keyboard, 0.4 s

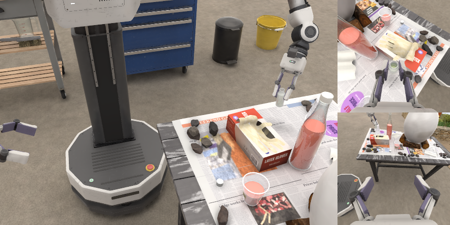R -319 519 502, 88 46 11, 21 -15 -97, 96. L 384 627 843, -35 73 -58, -82 6 58, 25. Camera 803, 0 64 77, 100 0 0

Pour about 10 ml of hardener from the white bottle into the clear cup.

L> a60 r34 s52 i4 e6 l8 x5
